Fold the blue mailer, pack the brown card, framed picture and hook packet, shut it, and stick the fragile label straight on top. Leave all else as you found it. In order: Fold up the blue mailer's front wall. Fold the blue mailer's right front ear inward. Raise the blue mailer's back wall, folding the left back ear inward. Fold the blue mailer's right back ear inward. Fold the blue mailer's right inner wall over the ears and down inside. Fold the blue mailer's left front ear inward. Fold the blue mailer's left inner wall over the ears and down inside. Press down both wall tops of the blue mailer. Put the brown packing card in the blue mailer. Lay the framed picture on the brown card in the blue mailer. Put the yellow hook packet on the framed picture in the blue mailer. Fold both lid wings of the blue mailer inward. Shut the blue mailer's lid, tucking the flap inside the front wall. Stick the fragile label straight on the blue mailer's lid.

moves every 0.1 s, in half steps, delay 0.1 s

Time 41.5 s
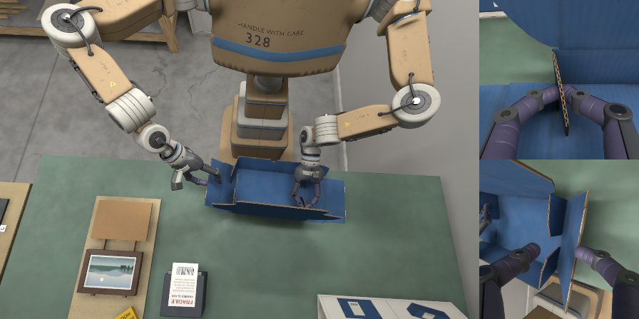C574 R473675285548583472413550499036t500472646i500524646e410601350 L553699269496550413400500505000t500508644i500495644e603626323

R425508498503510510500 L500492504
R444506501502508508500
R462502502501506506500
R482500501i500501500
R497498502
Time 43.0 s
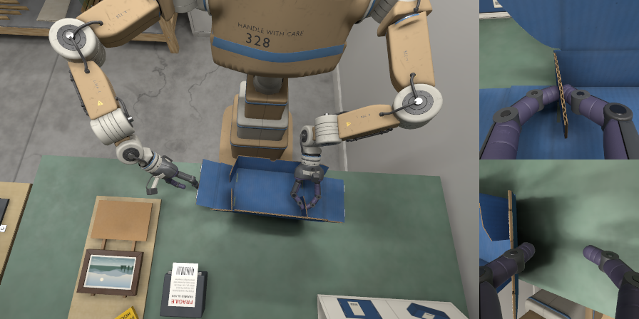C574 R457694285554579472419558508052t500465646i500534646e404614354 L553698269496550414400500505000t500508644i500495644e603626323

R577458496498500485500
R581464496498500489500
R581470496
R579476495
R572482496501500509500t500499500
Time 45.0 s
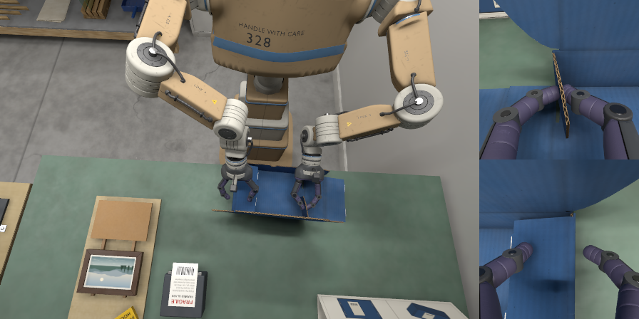C574 R497690276505585447401511510055t500463647i500534646e451604331 L553698269496550414400500505000t500508644i500495644e603626323

R494486506503500489500t500501499
R496486505503500489500e477494504
Rt500502499e486496504
R498498501500500500500
R504514500498500515500t500501500
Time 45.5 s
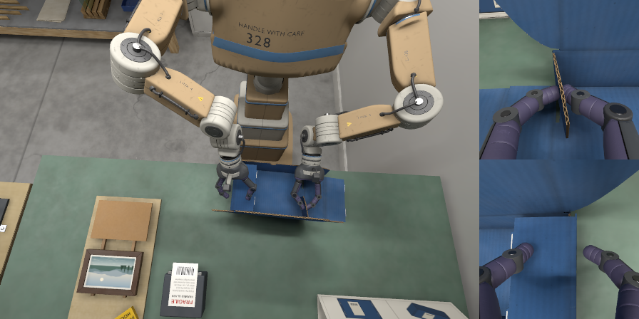C574 R496687276511585448402519510053t500464646i500534646e444602332 L553698269496550414400500505000t500508644i500495644e603626323

R506530499496500528500
R504536500498500527500
R498532501500500519500t500502501 Li500524486
R494520501500500512500
R497506502
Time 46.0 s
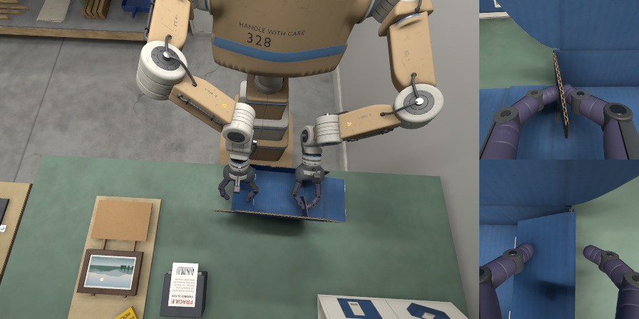C574 R497695276497585447400502510053t500465646i500534646e456606331 L553698269495550414400500505000t500508644i500495644e603626323

hold
hold
R501506502497502507500i500495500
R504512502493500511500
R504514502491500512500
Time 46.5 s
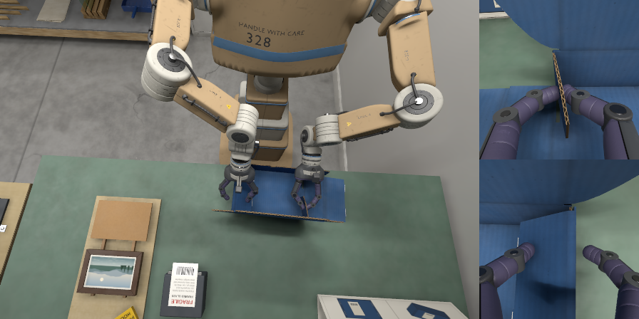C574 R497696275494584446401499510051t500466646i500533647e459607330 L553698269496550414400500505000t500508644i500495644e603626323

R500512504491500512500i500495500
R500510504491500512500i500495500
R499510503490500511500i500495500
R498512504490500511500i500495500
R498512504492498510500i500495500
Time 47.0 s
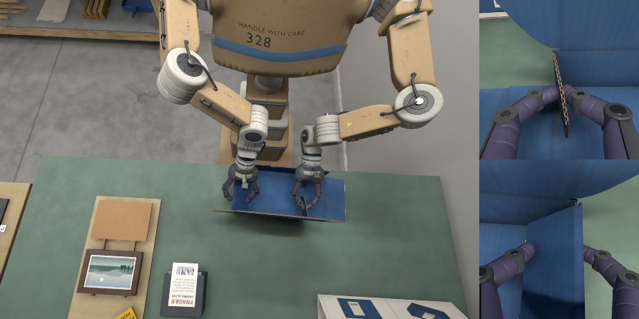C574 R497699275486578439401490510043t500466646i500526646e466610331 L553698269495550414400500505000t500508644i500495644e603626323

R496510505492498510500i500495500e513526502
R494508506491498508500t500505499i500495499e505528501
R493508504490498503500t500507499i500493498
R493506504489498502500t500509499i500493498
R491504505490500499500t500508499i500492498
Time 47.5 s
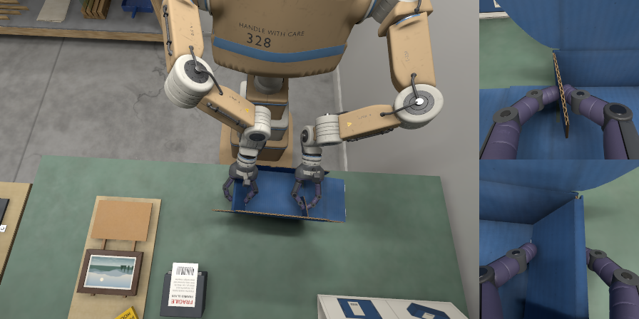C574 R496702276482572433402485509035t500468646i500520646e469615331 L553698269495550414400500505000t500508644i500495644e603626323

R491502505491500496500t500508498i500492498
R490500503493500492500t500509498i500490497
R490498503496500489500t500510498i500490497
R489498502499500487500t500510498i500490497
R490496503499500487500t500510498i500489497
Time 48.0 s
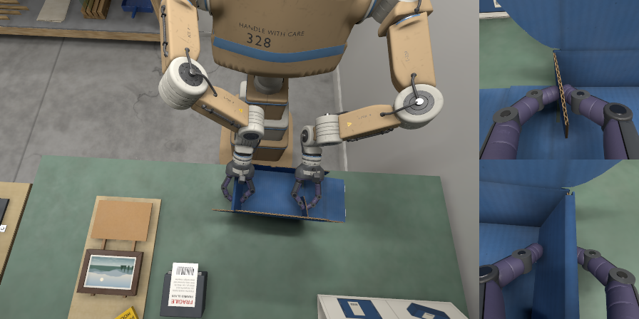C574 R495702276487569429401491510022t500476645i500514644e465616330 L553698269495550414400500505000t500508644i500495644e603626323

R490496503500500484500t500510497i500488496
R492496502498500480500t500512497i500488496
R492494502499500482500t500513496i500486495
R494494501498500485500t500514495i500486494
R497494502499500487500t500515495i500484494
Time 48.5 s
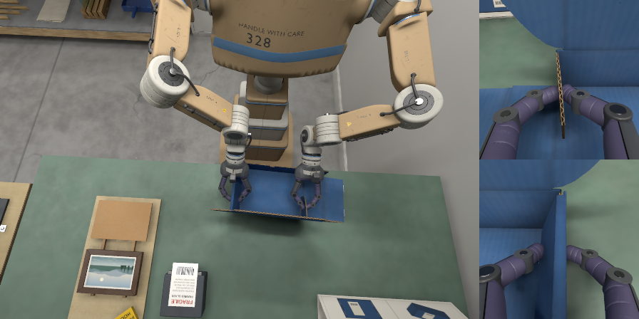C574 R493702276497569428401506510018t500477645i500511645e456615330 L553698270495550414400500506000t500508644i500495644e603626323

R498494504500500488500t500516495i500483493
R498494504499498487500t500517494i500482492
R497496502498498485500t500518493i500480491e459506506
R498496501497500483500t500519493i500479490
R498496504499500482500i500478489e456512508
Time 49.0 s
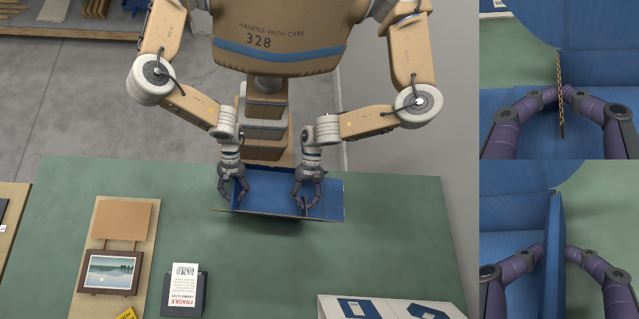C574 R493702276505569427402518510017t500478646i500511645e448614331 L553698270495550414400500506000t500508644i500495644e603626323

R499496503499500482500t500520492i500477489
R499494503497500483500t500521491i500476488
R499494503498500485500i500475487e468510510
R499496503499500487500t500522490i500474486
R499496503498500489500e475514508
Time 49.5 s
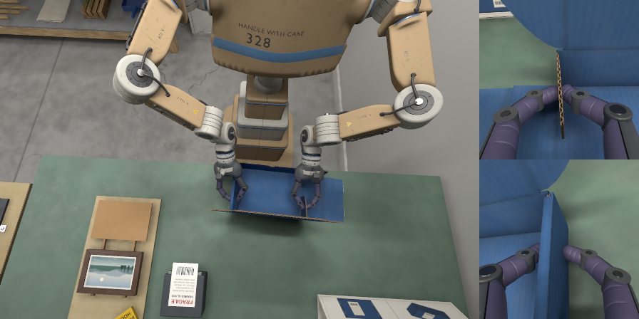C574 R492701276514566426405531510016t500478646i500511644e438616333 L553698270495550414400500506000t500508644i500495644e603626323

R499496503498500489500t500523490i500473486
hold
hold
hold
hold
hold
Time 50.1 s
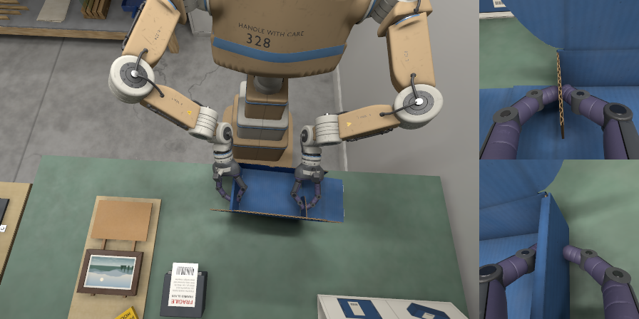C574 R492701276517565426407535510016t500478646i500511644e435618334 L553698270495550414400500506000t500508644i500495644e603626323

R501494502
hold
hold
hold
hold
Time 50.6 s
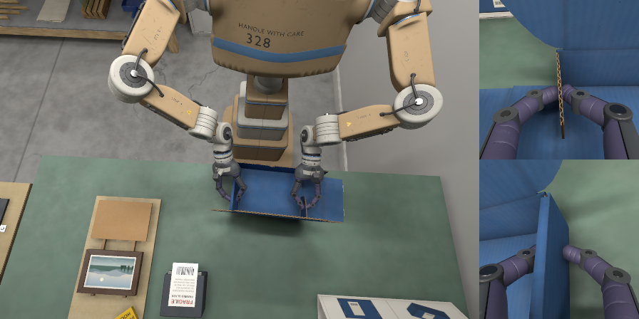C574 R492701276517565426407535510014t500479645i500510645e434618334 L553698270495550414400500506000t500508644i500495644e603626323

hold
hold
hold
R500496504499500494500e485512506
R500496504498500489500e476516510
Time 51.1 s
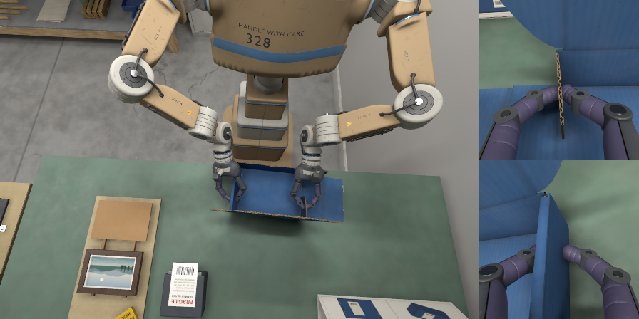C574 R492701276517565426407535510014t500480645i500510645e434618334 L553698270495550414400500505000t500508644i500495644e603626323

R499496503498500489500
hold
hold
hold
hold
